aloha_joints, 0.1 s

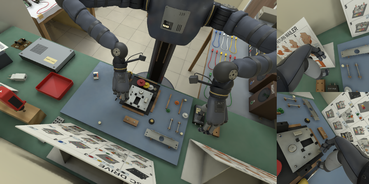R joints 101 50 -118 122 52 -50 67, 488 -141 60, -4 0 -100, 92 39 -3, 34, tips 15 22 124, 24 71 126, 7 72 125, -10 40 66, -21 39 59. L joints 102 48 -100 109 61 -78 80, 579 210 165, 0 1 -100, -97 -25 0, 34, tips 15 -22 124, 24 -71 126, 6 -72 126, -10 -40 66, -21 -39 59. Torso joints 652. Camera 869 -32 708, -54 -6 -84, -26 96 10
[1.777, 0.830, -1.746, 1.896, 1.057, -1.364, 1.394, 0.35, 0.015, -0.022, 0.124, 0.024, -0.071, 0.126, 0.006, -0.072, 0.126, -0.010, -0.040, 0.066, -0.021, -0.039, 0.059, 1.761, 0.865, -2.053, 2.136, 0.904, -0.876, 1.163, 0.36, 0.015, 0.022, 0.124, 0.024, 0.071, 0.126, 0.007, 0.072, 0.125, -0.010, 0.040, 0.066, -0.021, 0.039, 0.059, 0.652]

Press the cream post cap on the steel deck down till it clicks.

[1.776, 0.827, -1.747, 1.891, 1.057, -1.362, 1.392, 0.35, 0.016, -0.023, 0.124, 0.024, -0.071, 0.126, 0.006, -0.072, 0.126, -0.010, -0.040, 0.066, -0.022, -0.039, 0.059, 1.738, 0.865, -2.056, 2.128, 0.879, -0.868, 1.169, 0.36, 0.015, 0.022, 0.124, 0.024, 0.071, 0.126, 0.007, 0.072, 0.125, -0.010, 0.040, 0.066, -0.021, 0.039, 0.059, 0.652]
